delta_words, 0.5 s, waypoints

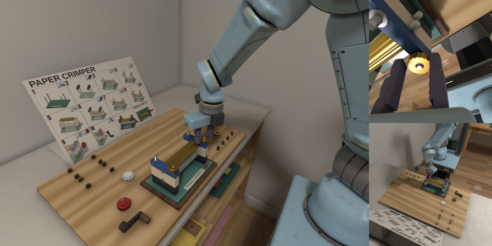R 79 346 493, 0 100 0, 86 0 50, 32. Camera 1277, 1 52 85, 100 -2 0

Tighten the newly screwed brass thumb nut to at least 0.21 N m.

R right 2 up 10 ccw 2 open 13
